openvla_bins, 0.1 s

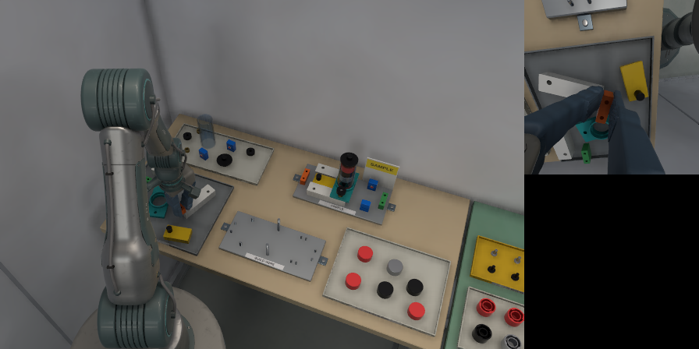R -232 100 1438, 1 61 79, -71 56 -42, 15. Base. Camera 1261, -2 -61 -79

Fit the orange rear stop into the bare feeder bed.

140 131 125 129 147 152 0 128 128 128
